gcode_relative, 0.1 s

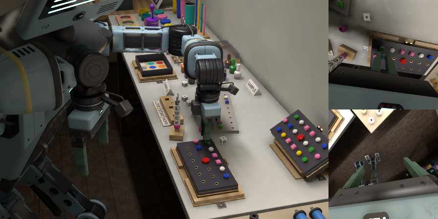R 332 -315 259, 0 0 -100, 0 -100 0, 110. L 519 84 87, -1 0 -100, 42 -91 -1, 14. Base. Camera 670 -1060 827, -21 84 -50, 97 24 0

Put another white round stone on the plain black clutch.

T2 G91 G1 X-0.3 Y-12.9 Z-1.8 A0.2 B0.1 C0.4 S0.4
